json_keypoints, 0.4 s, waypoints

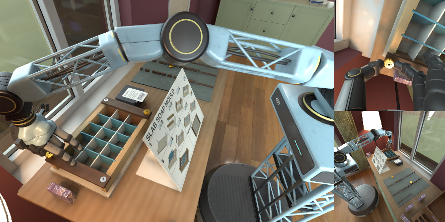R 976 192 121, 1 0 -100, -100 -6 -1, 24, tips 0 -25 175, 30 97 176, 0 22 177, -30 95 176. Base. Camera 549 500 726, 4 -70 -72, -99 -12 6
{"arm": {"points": [975.0, 192.4, 241.5, 997.9, 193.8, 121.7, 954.2, 191.0, 121.3], "thumb": [0.0, -25.3, 175.3], "index": [30.3, 97.0, 175.7], "middle": [0.0, 21.8, 177.2], "ring": [-30.3, 94.6, 176.2]}, "base": [0.0, 0.0, 0.000]}

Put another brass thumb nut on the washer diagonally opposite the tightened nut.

{"arm": {"points": [975.7, 191.3, 241.4, 987.7, 182.9, 121.4, 964.2, 200.2, 121.4], "thumb": [0.0, -14.7, 171.8], "index": [30.3, 96.9, 175.8], "middle": [0.0, 7.0, 171.3], "ring": [-30.3, 94.3, 176.4]}, "base": [0.3, 0.0, 0.000]}
